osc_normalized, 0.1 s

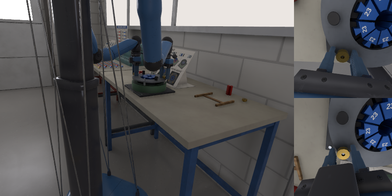R 513 -164 104, 0 0 -100, 27 96 0, 38. L 486 46 103, 0 0 -100, -71 -70 0, 39. Base. Camera -688 -568 402, 86 38 -34, 41 -91 4

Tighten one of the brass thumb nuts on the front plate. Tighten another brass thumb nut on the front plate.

[0.001, 0.000, 0.002, 0.000, 0.001, 0.012, 0.61, 0.000, 0.000, 0.000, 0.000, 0.000, 0.013, 0.60, 0.000, 0.000, 0.000]
